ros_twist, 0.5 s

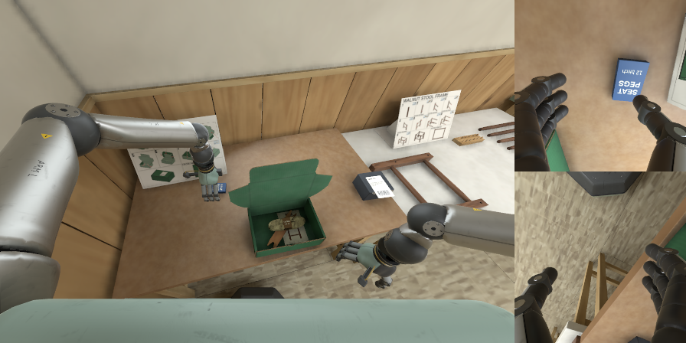R 253 -337 884, -1 0 -100, 71 71 -1, 109, tips 0 -65 145, 23 62 146, 0 62 147, -23 63 147. L 570 193 866, 0 1 -100, 100 6 0, 83, tips 0 51 145, 23 -49 147, 0 -49 147, -23 -49 146. Base. Head 0 52. Camera 130 -1 1548, 62 0 -79, 0 -100 0

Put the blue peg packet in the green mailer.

right_twist: {linear: {x: 0.001, y: -0.001, z: 0.000}, angular: {x: 0.00, y: 0.00, z: 0.00}}
right_gripper: {position: 0.109}
right_thumb: {thumb_x: 0.000, thumb_y: 0.000, thumb_z: 0.000}
right_index: {index_x: 0.000, index_y: 0.000, index_z: 0.000}
right_middle: {middle_x: 0.000, middle_y: 0.000, middle_z: 0.000}
right_ring: {ring_x: 0.000, ring_y: 0.000, ring_z: 0.000}
left_twist: {linear: {x: 0.103, y: 0.017, z: 0.016}, angular: {x: 0.00, y: 0.01, z: 0.03}}
left_gripper: {position: 0.084}
left_thumb: {thumb_x: 0.000, thumb_y: 0.000, thumb_z: 0.000}
left_index: {index_x: 0.000, index_y: 0.000, index_z: 0.000}
left_middle: {middle_x: 0.000, middle_y: 0.000, middle_z: 0.000}
left_ring: {ring_x: 0.000, ring_y: 0.000, ring_z: 0.000}
cmd_vel: {linear: {x: 0.000, y: 0.000}, angular: {z: 0.000}}
head: {pan: 0.00, tilt: 0.00}
